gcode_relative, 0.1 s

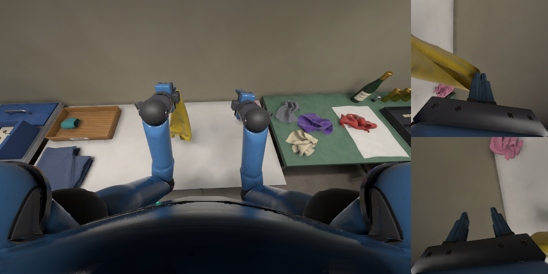R 543 -141 425, 88 5 -47, -47 9 -88, 50. L 547 137 466, 90 -2 -44, 44 1 90, 2. Base. Head 0 60. Camera 97 0 861, 50 0 -87, 0 -100 0

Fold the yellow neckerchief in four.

T1 G91 G1 X-0.6 Y-1.2 Z-8.4 A2.6 B0.4 C-0.7 S50.2
T2 G91 G1 X3.0 Y-4.0 Z6.9 A-0.2 B-0.4 C-0.6 S0.3
